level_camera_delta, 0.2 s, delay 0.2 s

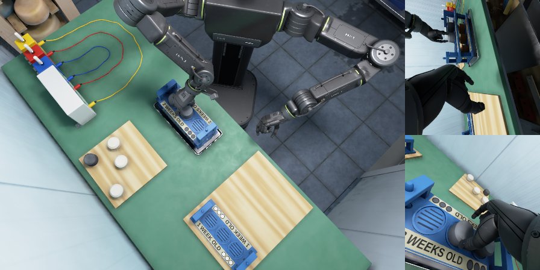R -61 980 380, -1 100 -1, -83 -1 -56, 37, tips 13 5 105, 13 72 105, 5 38 54, -9 35 48, -18 35 44. L 265 1024 291, -11 77 -63, 98 -1 -17, 30, tips 12 -10 105, 13 -68 105, 5 -36 63, -8 -34 55, -18 -33 50. Base. Camera 1123, 1 96 27, 100 -1 0

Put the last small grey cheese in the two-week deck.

R417486461497500498510t500493500i500508500m500499508r500499505l500498504 L500500500500500500501t500500500i500500500m500500500r500500499l500500500 B500500500
